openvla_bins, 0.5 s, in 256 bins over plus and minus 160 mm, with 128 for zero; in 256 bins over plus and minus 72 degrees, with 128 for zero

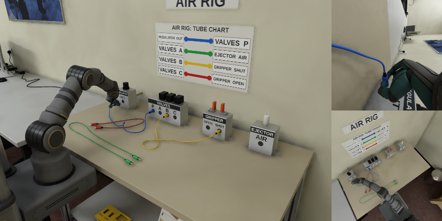R -291 -35 1525, 40 49 77, -80 -22 56, 3, tips 16 27 91, 15 48 92, 5 38 53. Base. Camera 602, -3 -92 -40

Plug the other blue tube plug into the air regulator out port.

128 128 128 128 128 128 1 126 118 135 126 135 136 128 128 127 128 128 128
